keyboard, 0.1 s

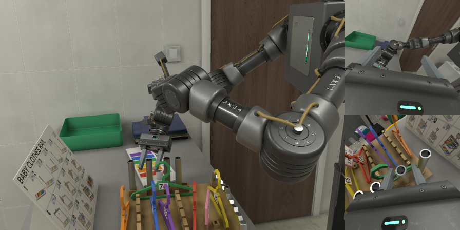R -97 505 1020, -24 61 -75, -95 0 30, 46. L 1 198 943, 4 8 100, 99 -12 -3, 110. Base. Camera 1472, -1 30 95, 100 3 0

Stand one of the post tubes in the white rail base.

R> x40
